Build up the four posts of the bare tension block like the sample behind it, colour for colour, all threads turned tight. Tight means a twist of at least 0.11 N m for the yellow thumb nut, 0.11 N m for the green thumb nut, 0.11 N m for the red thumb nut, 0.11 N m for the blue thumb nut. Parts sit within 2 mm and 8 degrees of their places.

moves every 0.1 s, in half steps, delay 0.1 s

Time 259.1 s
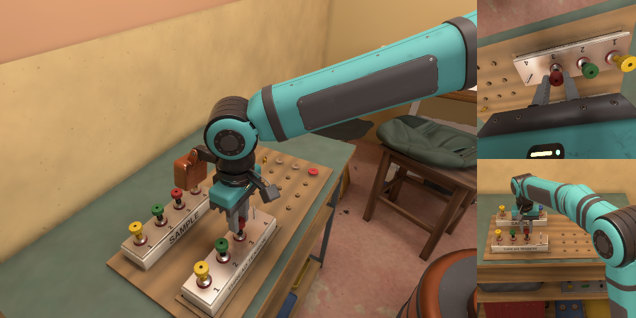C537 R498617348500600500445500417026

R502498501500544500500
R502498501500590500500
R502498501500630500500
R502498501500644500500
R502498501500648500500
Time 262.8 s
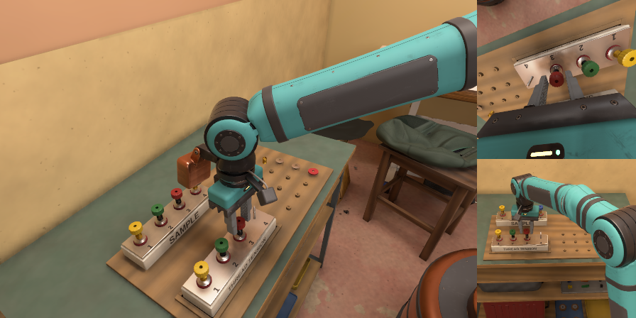C537 R498617348500600500446500416035

R502496501500346500500
R502496501500346500500
R502498501499346502500
R502498501500346500500
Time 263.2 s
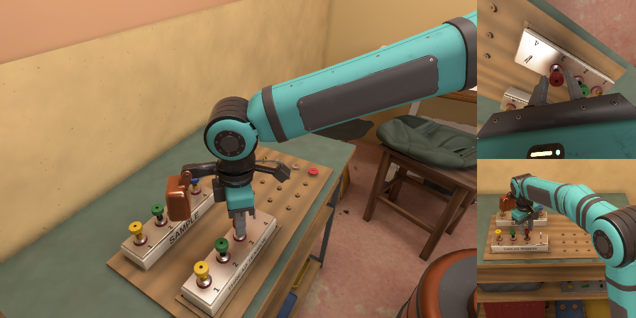C537 R498617348500600500526500404035

R502498501500346500500
R502496501500346500500
R502496501500346500500
R502496501500348500500
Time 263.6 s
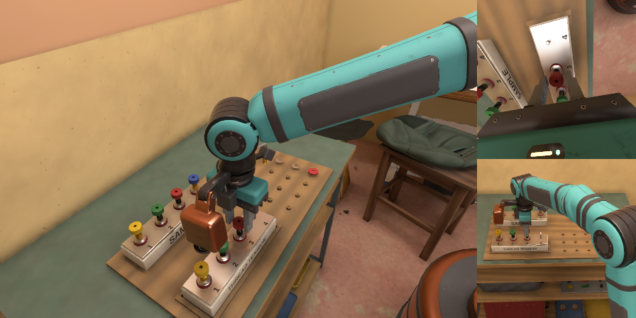C537 R498617348500600500589500455035

R502498501500348500500
R502498501500348500500
R502498501501346498500
R502498501501346498500
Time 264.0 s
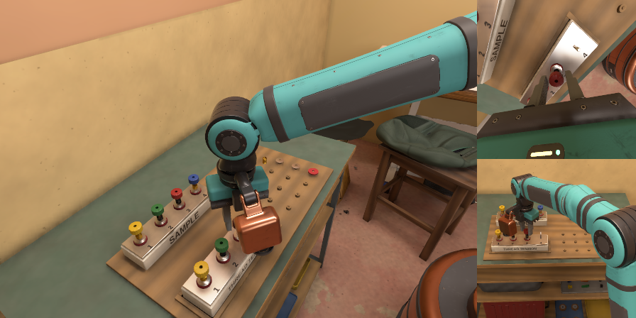C537 R498617348499600500594501535035

R502498501501346498500
R500498500500372500500
R502496501500416500500
hold
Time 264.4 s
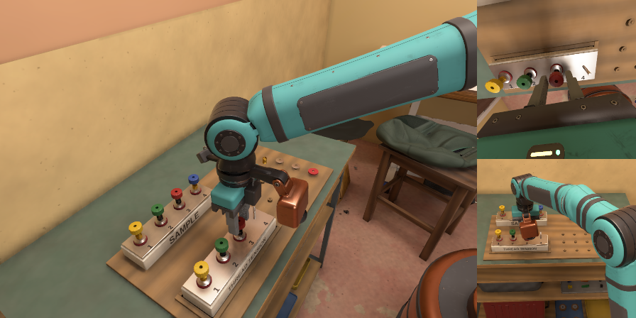C537 R498617348500600500541500591035

R502496501
R502498501500498500465
hold
R502498501500500500500
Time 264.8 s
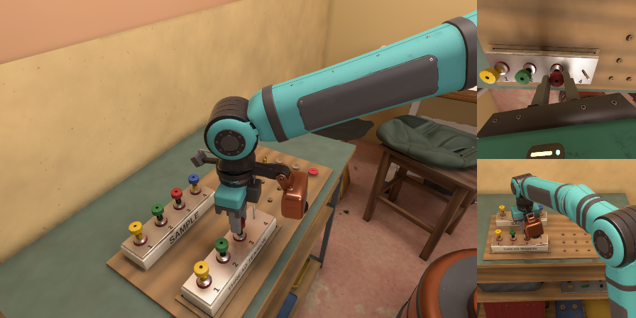C537 R498617348500600500531500595026

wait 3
R502498501500546500500
R502498501500592500500
R502498501500634500500
R502498501500648500500
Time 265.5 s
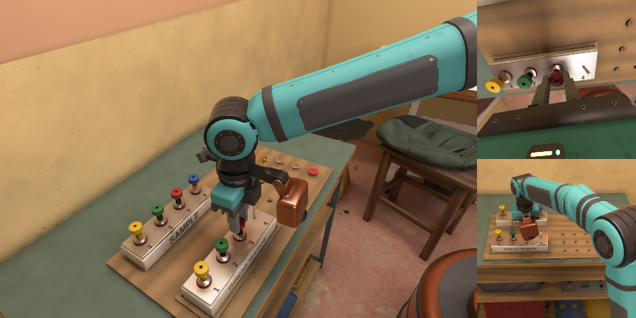C537 R498617348500600500555500584025

R502498501500652500500
R502498501500654500500
R502498501500654500500
R502498501500654500500
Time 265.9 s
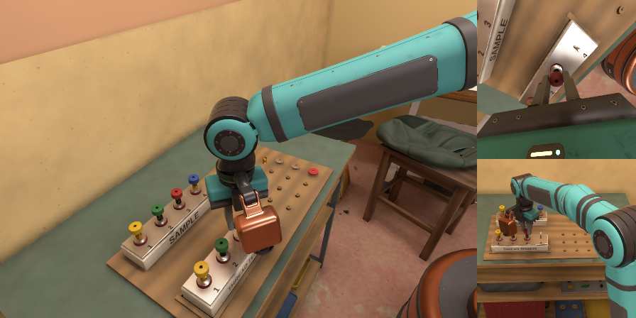C537 R498617348500600500599500516025

R502498501499652502500
R502498501499652502500
R502498501499654502500
R502498501500654500500
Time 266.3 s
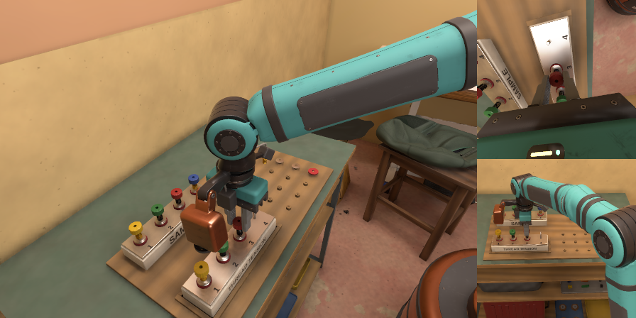C537 R498617348500600500579500438025

R502498501500654500500
R502498501500654500500
R502498501500654500500
R502498501500654500500
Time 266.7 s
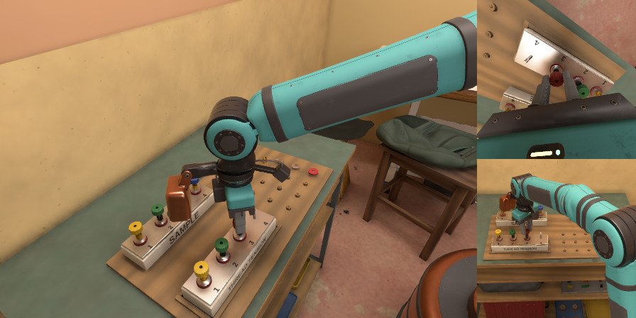C537 R498617348500600500507500400025

R502498501500654500500
R502498501500654500500
R502498501500652500500
R502496501500652500500
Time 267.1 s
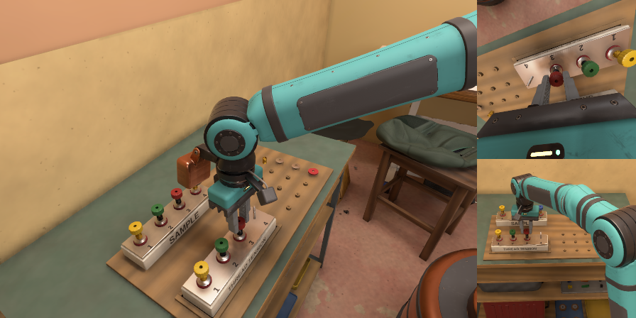C537 R498617348500600500430500428025

R502496501500652500500
R502496501500654500500
R502496501500654500500
R502496501500654500500
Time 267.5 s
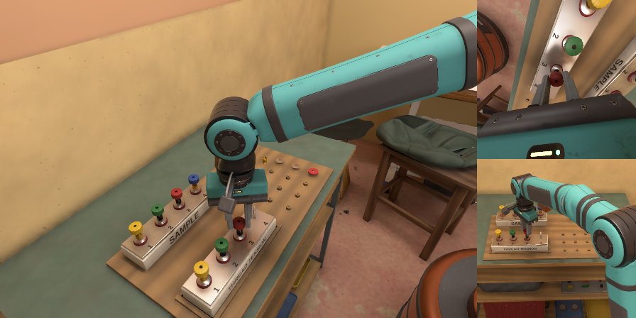C537 R498617348500600500400500493025

R502496501500654500500
R502496501500654500500
R502496501500654500500
R502496501500646500500
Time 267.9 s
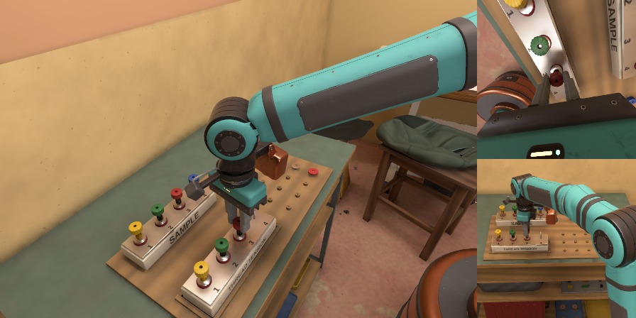C537 R498617348500600500428500569025

R502496501500606500500
R502496501500562500500
hold
hold
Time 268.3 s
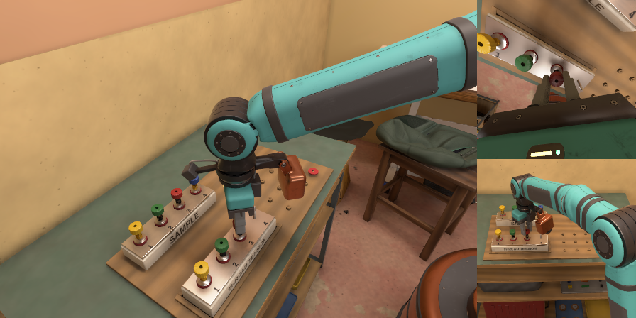C537 R498617348500600500486500599025

hold
hold
R502496501500500500510
hold
hold
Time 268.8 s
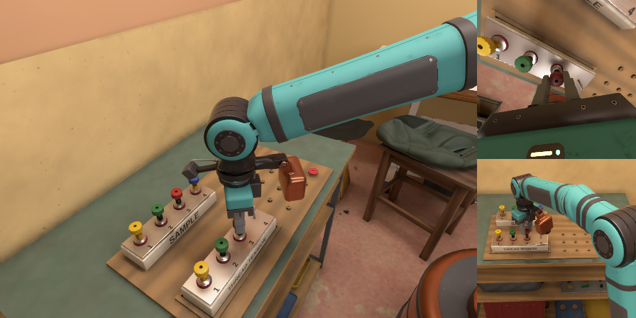C537 R498617348500600500488500599029

hold
R502498501500474500500
R502498501500430500500
R502498501500386500500
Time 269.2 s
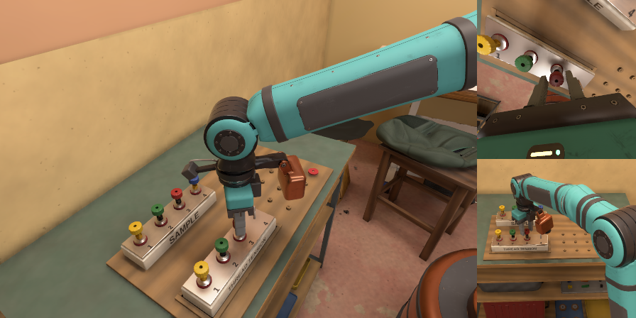C537 R498617348500600500483500599035

R502498501500360500500
R502498501500350500500
R502496501500348500500
R502496501499346502500
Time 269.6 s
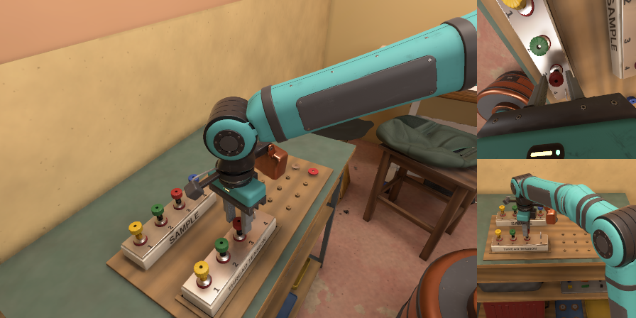C537 R498617348500600500422500562035

R502496501499346502500
R502498501499346502500
R502498501502346501500
R502498501502346501500
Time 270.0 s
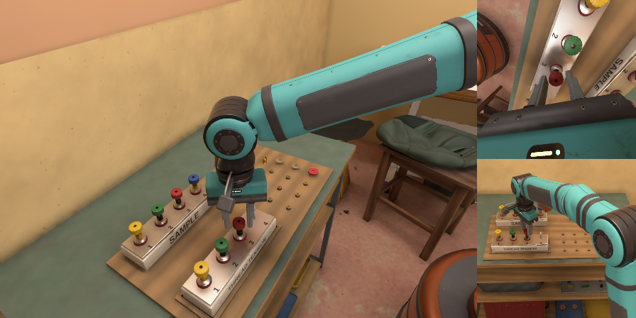C537 R498617348500600500401500483035

R503496499502346501500
R504496500499348502500
R504496500499348502500
R502498501500346500500
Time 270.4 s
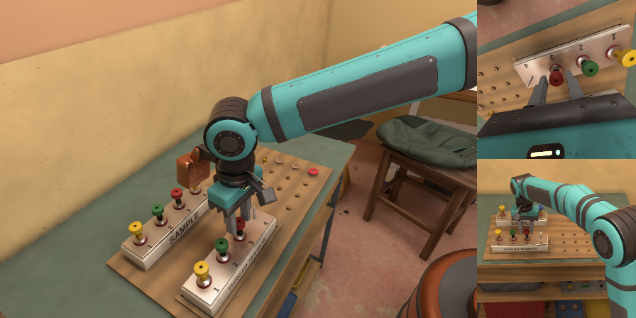C537 R498617348500600500446500416035

R502498501500346500500
R500498500500346500500
R502498501500346500500
R502496501500346500500
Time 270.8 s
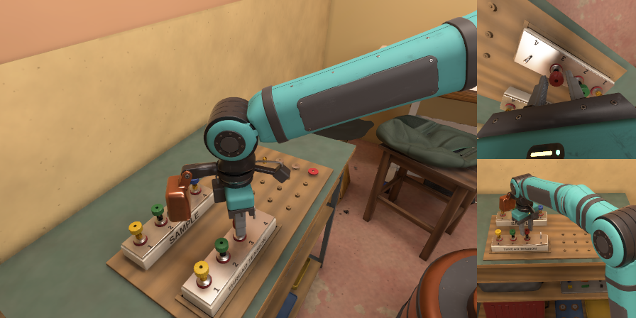C537 R498617348500600500527500404035

R502496501500346500500
R502496501500346500500
R502498501500348500500
R502498501500348500500
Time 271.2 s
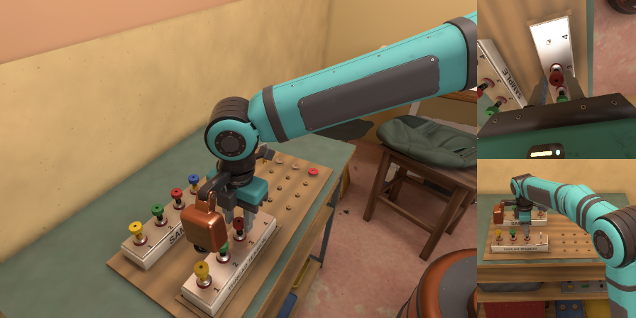C537 R498617348500600500589501455035

R502498501500348500500
R502498501501346498500
R502498501501346498500
R502498501501346498500
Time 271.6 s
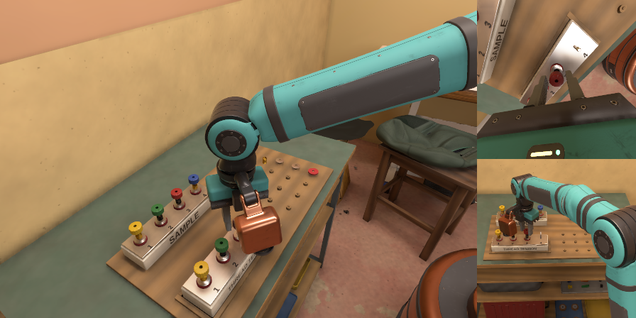C537 R498617348499600500593500536035

R502496501500346500500
R502496501500372500500
R502496501500416500500
hold
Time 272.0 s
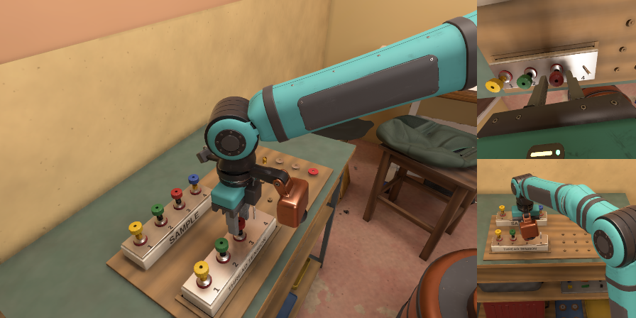C537 R498617348500600500540500591035

hold
R502498501500496500464
hold
R502498501500500500500
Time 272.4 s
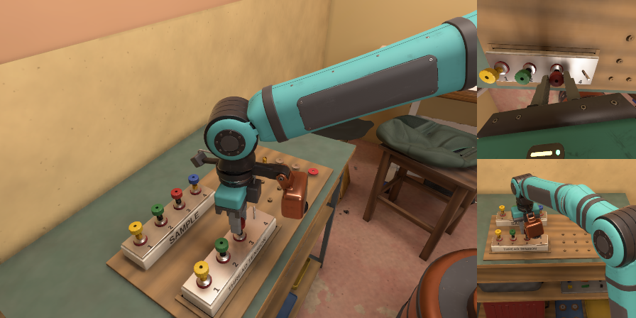C537 R498617348500600500530500595026

hold
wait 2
R502498501500544500500
R502498501500588500500
R502498501500624500500
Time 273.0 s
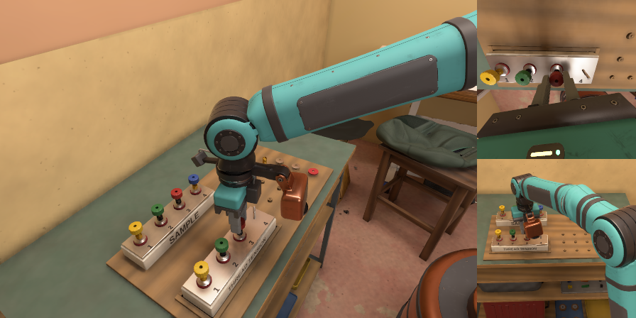C537 R498617348500600500539500592025

R502498501500638500500
R502498501500642500500
R502498501500644500500
R502498501500644500500
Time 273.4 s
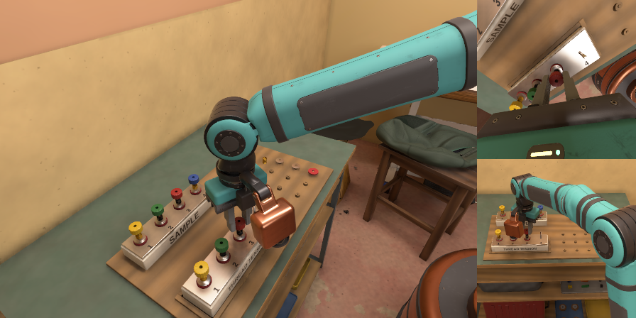C537 R498617348500600500591500542025

R502496501500642500500
R502496501499642502500
R502496501499642502500
R502496501499644502500
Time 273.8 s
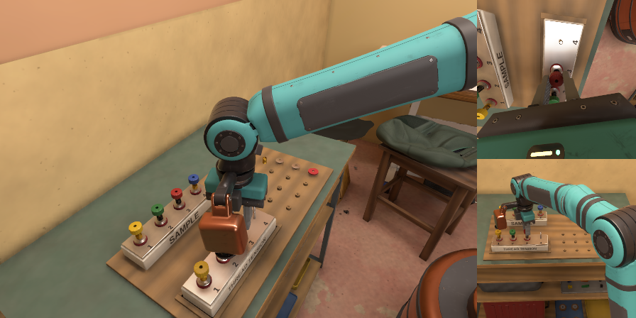C537 R498617348500600500594500467025

R502496501499644502500
R502496501499644502500
R502496501499644502500
R502496501499644502500
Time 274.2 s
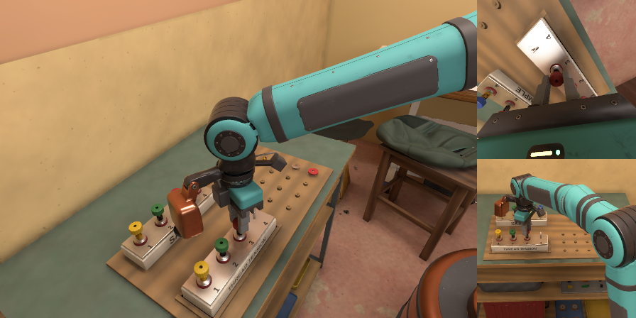C537 R498617348500600500552500414025

R502496501499644502500
R502496501499642502500
R502496501499642502500
R502496501500642500500
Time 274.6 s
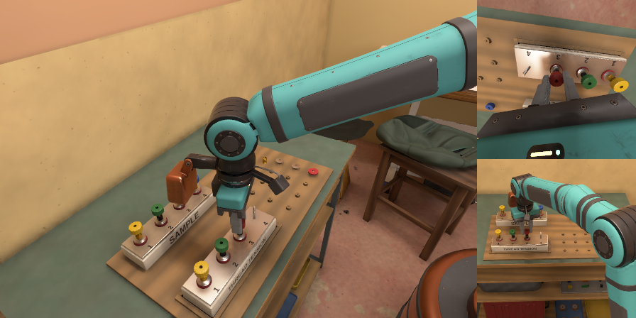C537 R498617348500600500467500405025

R502496501500644500500
R502496501500644500500
R502496501500644500500
R502496501500644500500
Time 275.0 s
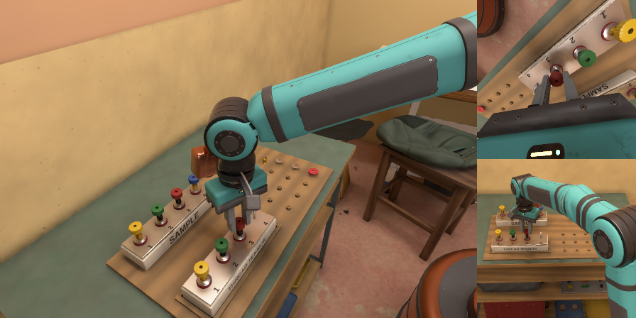C537 R498617348500600500410500456025

R502496501500644500500
R502496501500644500500
R502496501500644500500
R502496501500642500500
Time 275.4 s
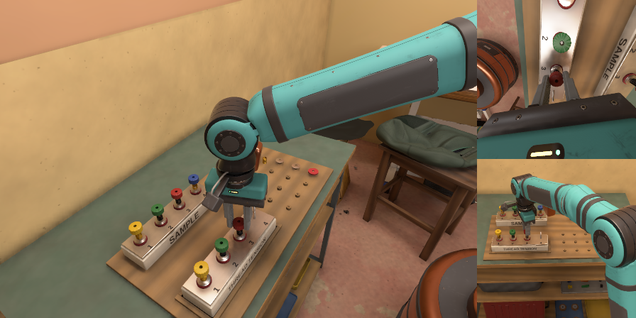C537 R498617348500600500403500523025

R502496501500642500500
R502496501500642500500
R502496501500636500500
R502496501500600500500
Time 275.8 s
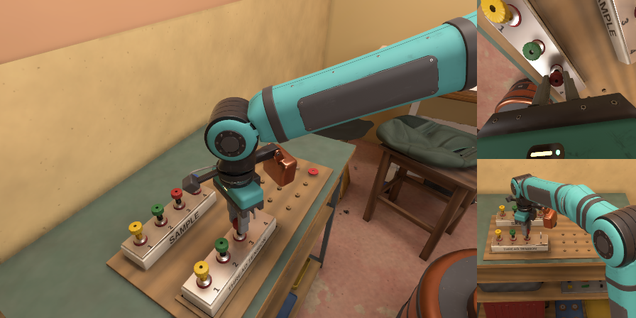C537 R498618348500600500455500589025

R502496501500558500500
hold
hold
hold
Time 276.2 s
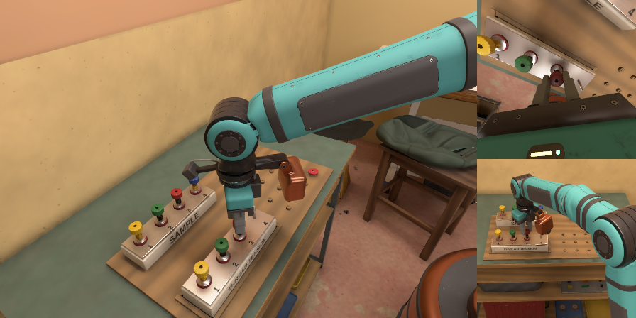C537 R498618348500600500488500599025

hold
R502496501500500500510
hold
hold
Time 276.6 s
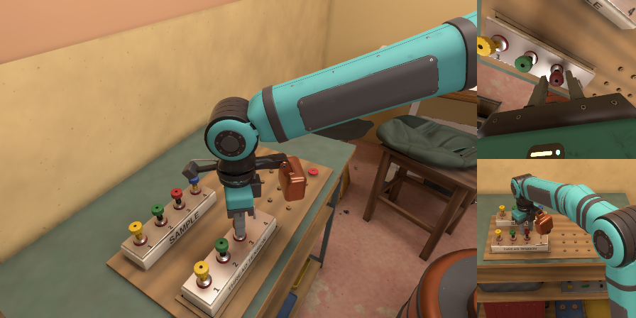C537 R498617348500600500488500599035

hold
R502498501500476500500
R502496501500430500500
R502496501500388500500
R502496501500360500500
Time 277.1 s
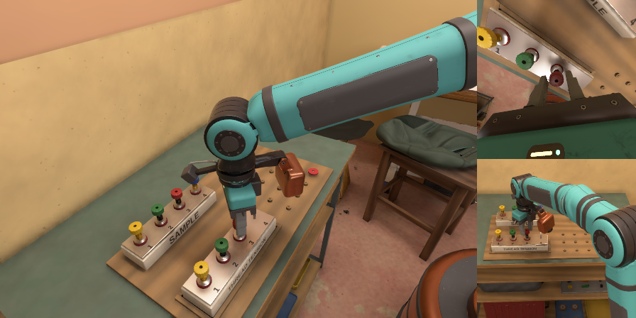C537 R498617348500600500470500595035

R502498501500350500500
R502498501500346500500
R502498501500346500500
R502498501502346501500
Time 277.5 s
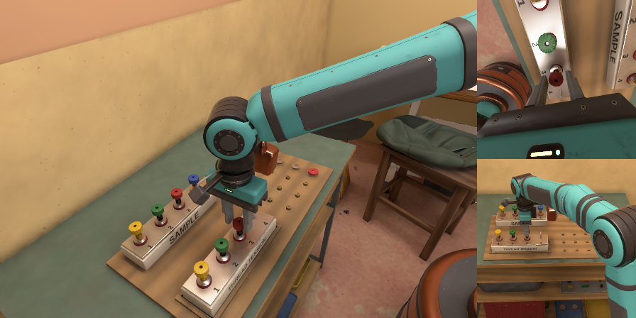C537 R498617348500600500410500544035

R503496499501348503500
R504496500499346502500
R504496500499346502500
R502498501500346500500
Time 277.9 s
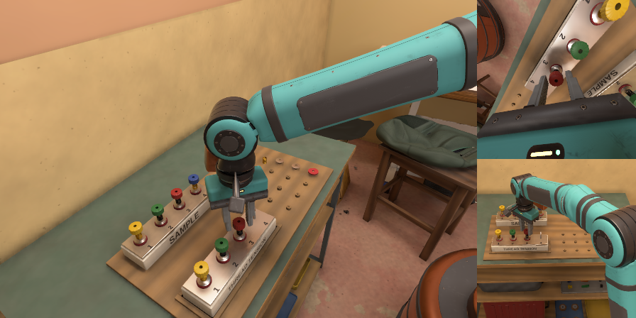C537 R498617348500600500407500463035

R502498501500346500500
R502498501500348500500
R502496501500348500500
R502496501499348502500
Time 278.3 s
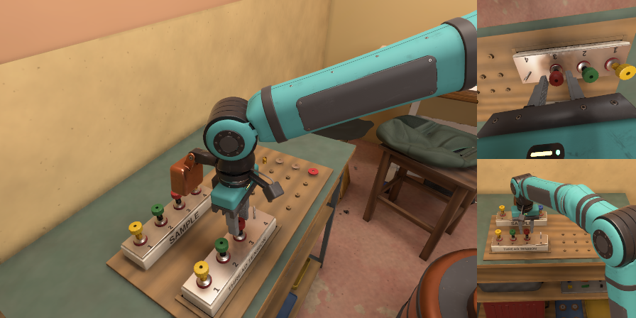C537 R498617348500600500465500406035

R502496501499346502500
R502498501499346502500
R502498501500346500500
R502498501500346500500
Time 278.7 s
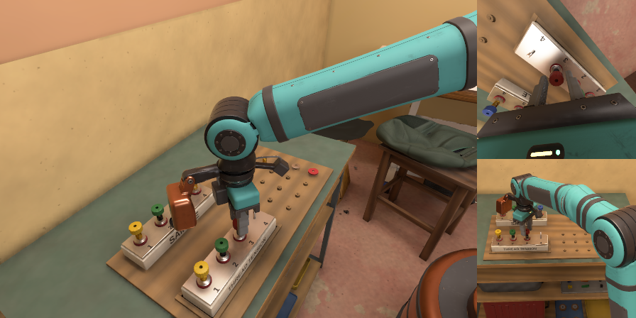C537 R498617348500600500546500411035

R502498501500346500500
R502498501500346500500
R502496501500346500500
R502496501500346500500
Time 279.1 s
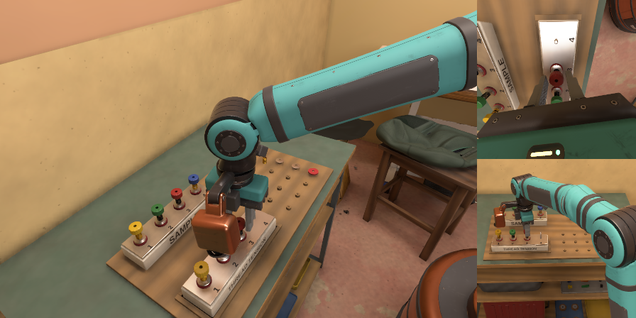C537 R498617348500600500597500474035

R502496501500346500500
R502498501500348500500
R502498501500348500500
R502498501501348498500
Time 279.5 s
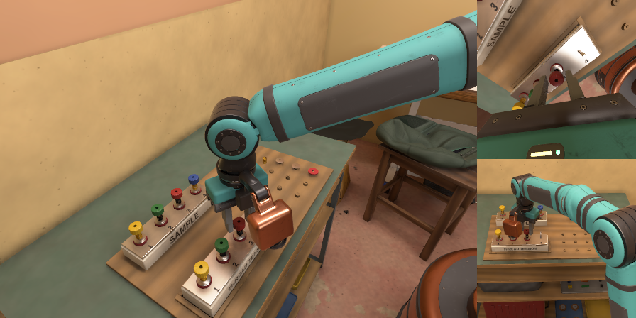C537 R498617348499600500584501554035

R502498501501372498500
R502498501502416501500
R502498501500458500500
R502496501
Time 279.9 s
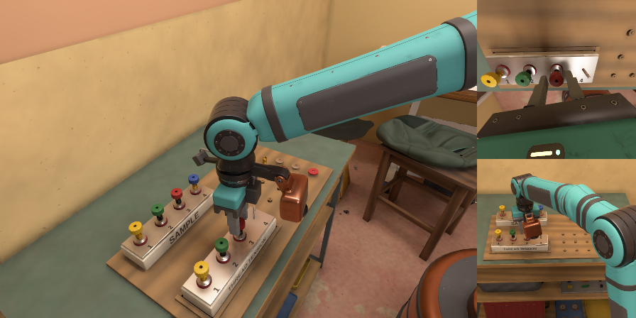C537 R498617348500600500534500594035

R502496501500496500465
hold
hold
hold
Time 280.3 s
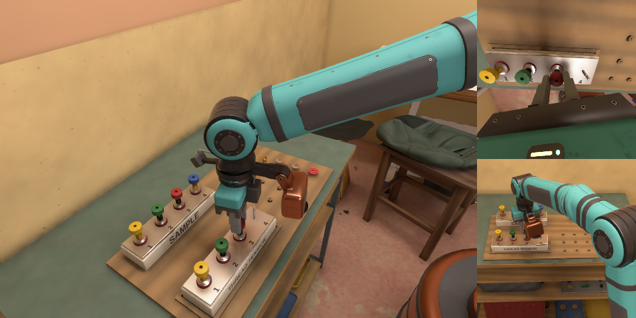C537 R498617348500600500530500595025

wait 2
R502496501500544500500
R502496501500588500500
R502496501500626500500
R502496501500638500500
R502496501500642500500
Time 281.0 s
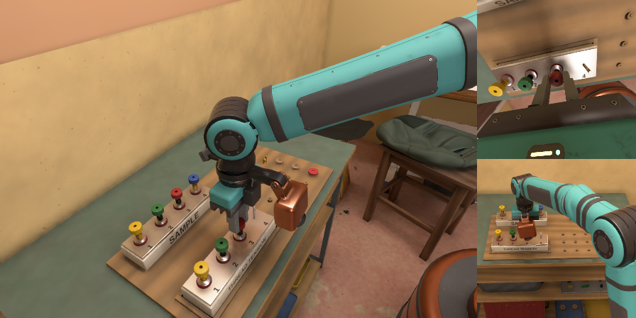C537 R498617348500600500554500584025

R502496501500642500500
R502496501500644500500
R502496501500644500500
R502496501500644500500
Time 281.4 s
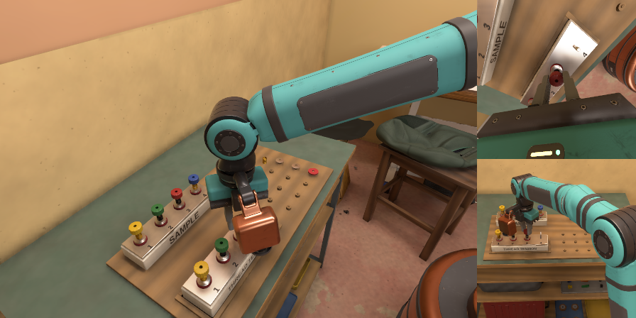C537 R498617348500600500599500514025

R502496501500644500500
R502496501500642500500
R502496501500642500500
R502496501500642500500
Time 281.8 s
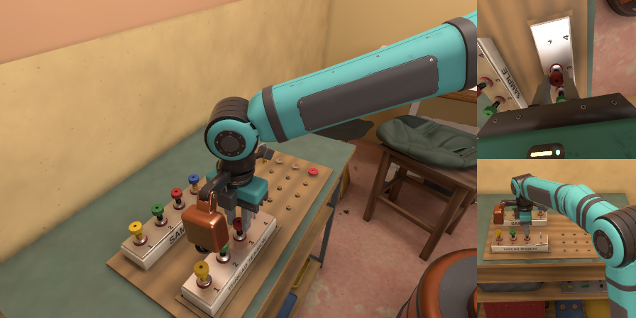C537 R498617348500600500580500440025

R502496501500644500500
R502496501500644500500
R502496501499644502500
R502496501499644502500
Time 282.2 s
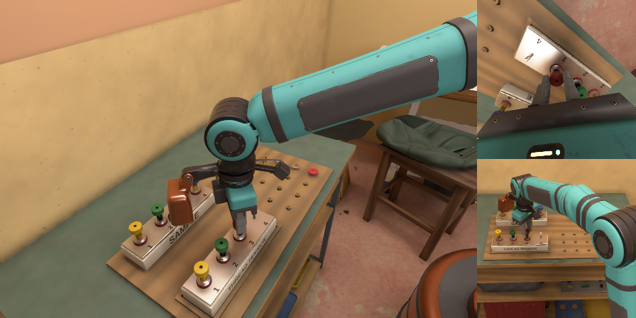C537 R498617348500600500515500401025

R502496501499644502500
R502496501499644502500
R502496501499644502500
R502496501499644502500
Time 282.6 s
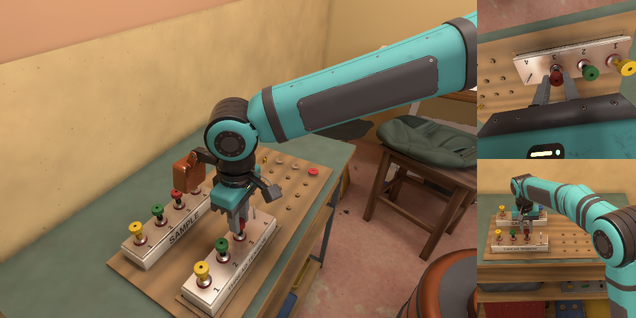C537 R498617348500600500441500419025

R502496501499642502500
R502496501499642502500
R502496501500642500500
R502496501500644500500
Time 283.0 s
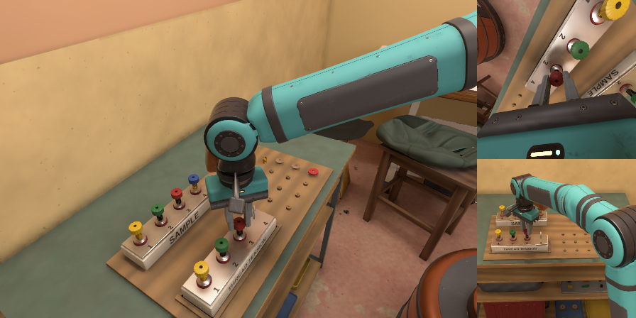C537 R498617348500600500403500475025

R502496501500644500500
R502496501500644500500
R502496501500644500500
R502496501500644500500
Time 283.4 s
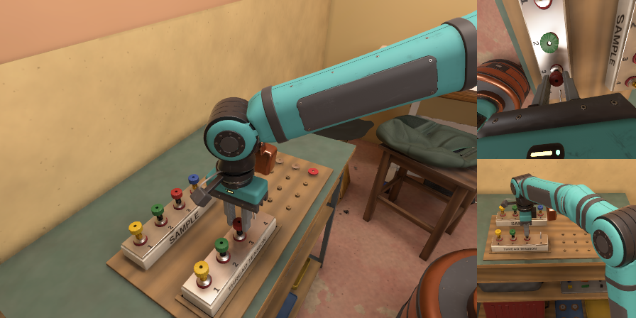C537 R498618348500600500419500558025

R502496501500636500500
R502496501500600500500
hold
hold
